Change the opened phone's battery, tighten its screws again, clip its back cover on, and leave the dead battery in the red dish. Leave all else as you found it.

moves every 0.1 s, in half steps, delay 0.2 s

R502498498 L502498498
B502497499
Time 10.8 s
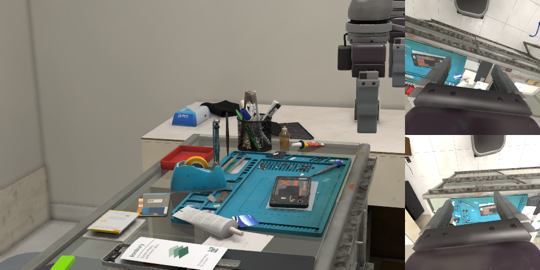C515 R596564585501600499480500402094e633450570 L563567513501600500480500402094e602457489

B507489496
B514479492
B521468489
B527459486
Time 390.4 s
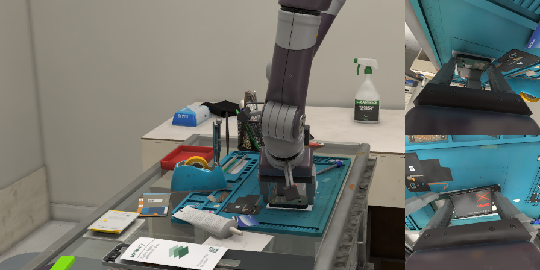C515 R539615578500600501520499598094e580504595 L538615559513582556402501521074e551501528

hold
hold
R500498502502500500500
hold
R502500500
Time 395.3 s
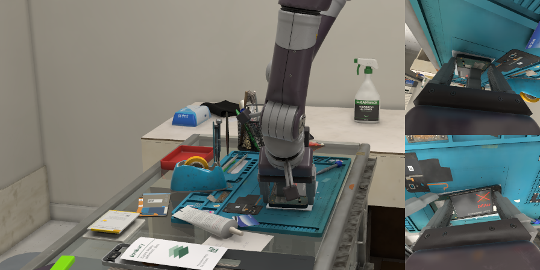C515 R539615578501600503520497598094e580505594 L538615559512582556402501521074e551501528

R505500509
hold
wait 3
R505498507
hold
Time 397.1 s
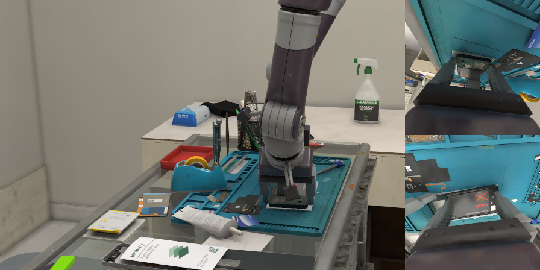C515 R539615579501600504520496598094e580505594 L538615559513582556402501521074e551501528

R502502500
R504502502
R504502504
R503500506
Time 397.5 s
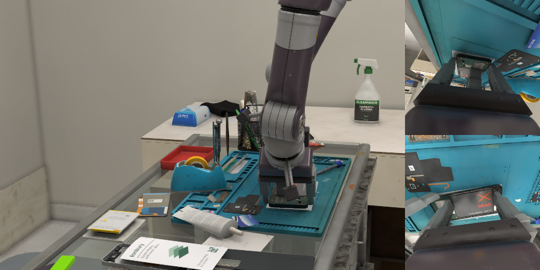C515 R539615578501600503520496598093e580505594 L538615559512582556402501521074e551501528

R503500506
R505502509
hold
R504504504
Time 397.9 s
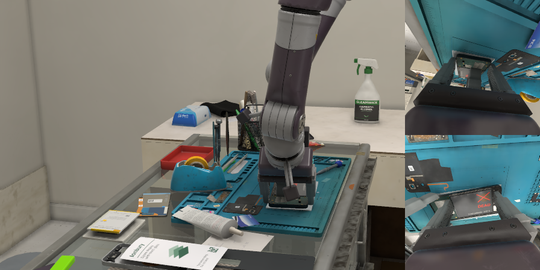C515 R539615578501600503520497598094e580505594 L538615559512582556402501521074e551501528

R504504504
R504506504
hold
hold
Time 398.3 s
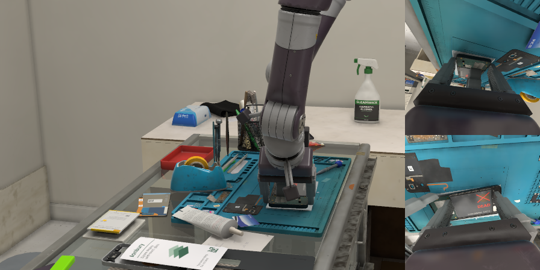C515 R539616578501600502520498598094e580505594 L538615559512582556402501521074e551501528

R504502504
R506500505
R506498505
hold
R504496504
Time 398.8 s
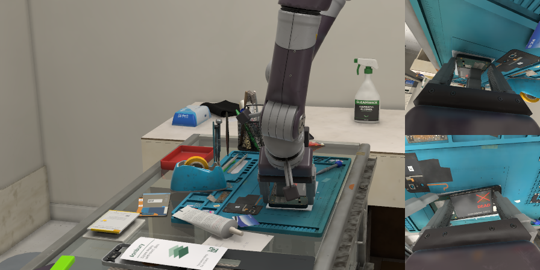C515 R539615578501600502520498598094e580505594 L538615559513582556402501521074e551501528

hold
R504494504
hold
hold
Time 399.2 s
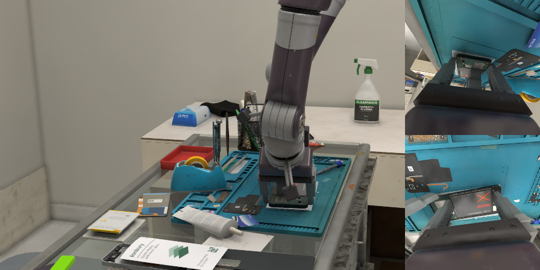C515 R539615579501600503520497598094e580504594 L538615559512582556402501521074e551501528

hold
R504484498500506500500
R506472497498518502500
R511476493496544502500
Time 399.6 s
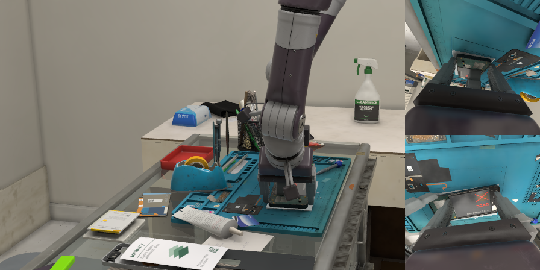C515 R539615579501600504521496598094e580504594 L538615559512582556402501521074e551501528

R515488488492570501500
R518494484490586501500
R516494482490592501500
R520494482488594499500
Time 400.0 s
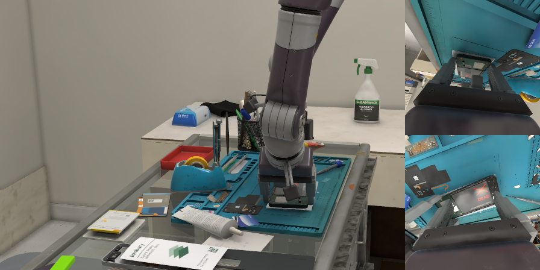C515 R541611576500600499555500583094e582499594 L538615559512582556402501521074e551501528

R520494480486592497500
R523498470483588494500
R527500457481582492500
R527502451479570492500
